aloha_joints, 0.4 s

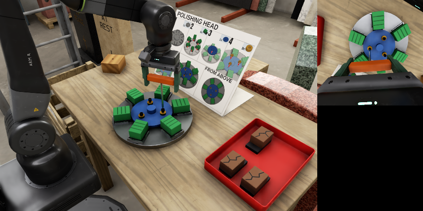R joints 5 20 93 0 68 -34, 462 -100 166, -2 0 -100, -48 88 1, 95. Torso joints 415. Base. Camera 67 -642 631, 44 63 -64, 79 -61 -6
[0.087, 0.352, 1.619, 0.002, 1.191, -0.589, 0.87, 0.415, 0.000, 0.000, 0.000]

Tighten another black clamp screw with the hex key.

[0.078, 0.346, 1.631, -0.016, 1.177, -1.484, 0.78, 0.415, 0.000, 0.000, 0.000]
